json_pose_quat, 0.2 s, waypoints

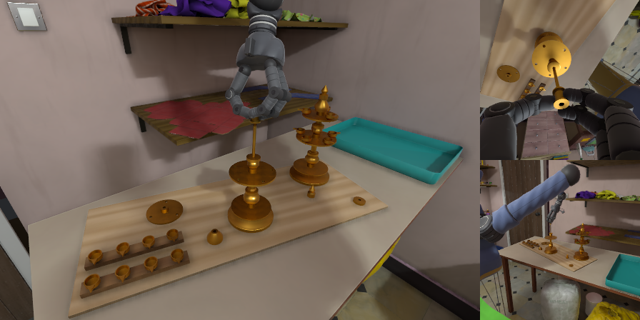R 687 -169 301, -31 30 -90, -91 -37 19, 5, tips 0 -17 159, 15 14 160, -15 7 160. Camera 282 136 478, 73 -48 -49, -55 -84 2
{"arm": {"position": [0.687, -0.169, 0.301], "rotation": [0.036, -0.799, 0.560, 0.218], "gripper": 0.005, "thumb": [0.000, -0.017, 0.159], "index": [0.015, 0.014, 0.160], "middle": [-0.015, 0.007, 0.160]}}

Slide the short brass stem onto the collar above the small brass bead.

{"arm": {"position": [0.687, -0.168, 0.299], "gripper": 0.000, "thumb": [0.000, -0.006, 0.152], "index": [0.015, 0.000, 0.153], "middle": [-0.015, 0.007, 0.159]}}
